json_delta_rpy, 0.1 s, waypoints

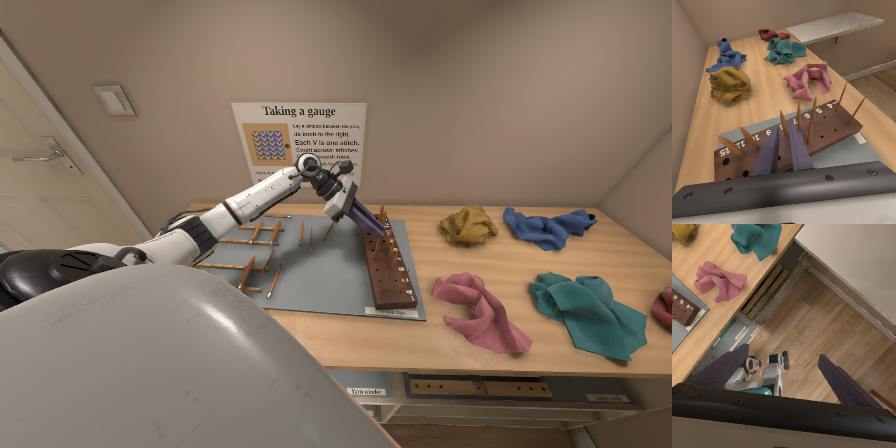R 274 -280 331, 15 3 -99, -29 -95 -8, 128. L 551 278 117, 36 -68 -64, -88 -47 0, 18. Base. Head 42 41. Camera 132 57 544, 56 51 -66, 67 -74 0

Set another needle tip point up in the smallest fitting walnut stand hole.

{"right": {"position": {"x": -0.9, "y": -0.7, "z": 0.4}, "rotation": {"roll": -0.4, "pitch": 0.2, "yaw": 0.4}}, "left": {"position": {"x": -4.5, "y": 9.2, "z": 14.1}, "rotation": {"roll": -0.1, "pitch": 0.1, "yaw": 0.5}}, "head": {"pan": -0.1, "tilt": 0.0}}
